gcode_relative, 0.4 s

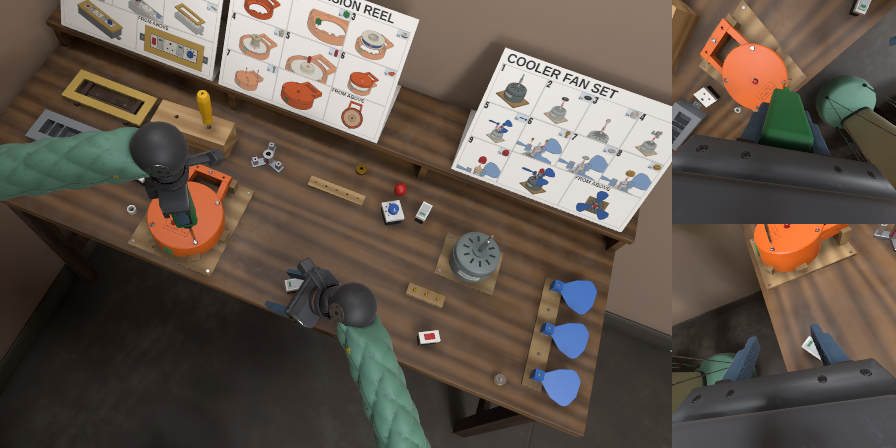R 670 -23 101, 7 72 -69, 99 -11 -1, 72. L 697 206 231, 0 0 -100, -80 -60 0, 42. Base. Camera 350 -184 1201, 42 10 -90, 41 -91 9

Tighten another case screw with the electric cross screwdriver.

T2 G91 G1 X0.5 Y0.1 Z-14.2 A0.0 B0.0 C0.0 S31.7
